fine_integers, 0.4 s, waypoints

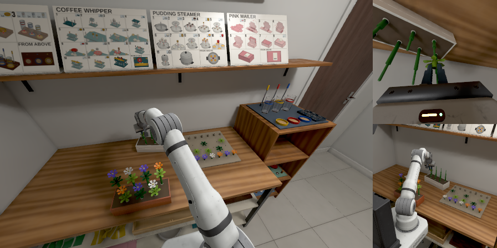R 805 291 184, 47 15 -87, -34 94 -2, 12. Base. Camera 10 131 765, 81 -18 -56, -21 -98 0
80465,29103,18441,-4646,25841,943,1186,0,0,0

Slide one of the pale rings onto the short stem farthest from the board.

80465,29103,17841,-4354,25895,1138,40,47,0,-3
